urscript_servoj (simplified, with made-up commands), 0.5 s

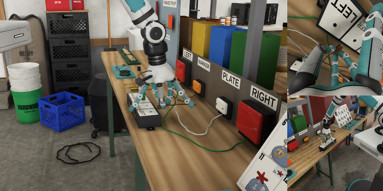R joints -20 53 94 0 24 -72, 626 208 50, 15 6 -99, -4 100 5, 15, tips 0 -10 146, 108 -35 134, 7 13 148, -12 17 147, -94 -30 144. Torso joints 846. Base. Camera 690 -724 413, -13 93 -34, 99 14 0
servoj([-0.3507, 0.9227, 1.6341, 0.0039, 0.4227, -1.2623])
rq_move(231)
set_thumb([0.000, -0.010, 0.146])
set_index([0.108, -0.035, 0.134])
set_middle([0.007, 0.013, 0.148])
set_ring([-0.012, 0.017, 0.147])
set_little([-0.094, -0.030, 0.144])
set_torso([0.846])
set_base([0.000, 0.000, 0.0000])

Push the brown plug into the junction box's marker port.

servoj([-0.3499, 0.9133, 1.6029, 0.0077, 0.5476, -1.2718])
rq_move(255)
set_thumb([0.000, -0.001, 0.141])
set_index([0.112, -0.039, 0.130])
set_middle([0.002, 0.000, 0.140])
set_little([-0.098, -0.032, 0.141])
set_base([0.000, 0.000, -0.0001])
